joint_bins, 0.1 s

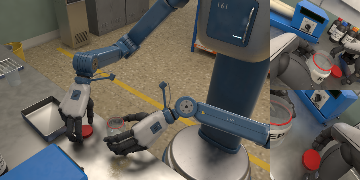R joints 20 34 -19 105 41 -73 0, 731 -279 870, 1 1 -100, 90 43 1, 84, tips 21 13 176, 34 119 178, 9 119 178, -14 57 94, -30 56 85. L joints 25 23 -61 110 -11 -47 120, 664 -147 911, 27 -83 -48, -95 -31 0, 105, tips 21 -4 177, 30 -130 178, 6 -129 178, -18 -131 172, -38 -128 155. Torso joints 453. Camera 1080 351 1589, -58 -55 -60, -69 73 -1

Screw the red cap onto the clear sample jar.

128 128 128 128 128 128 128 150 129 131 129 128 126 128 128 126 128 128 128 128 128 128 128 128 128 128 128 128 128 128 192 128 126 128 128 128 128 128 129 128 128 130 128 128 132 129 128
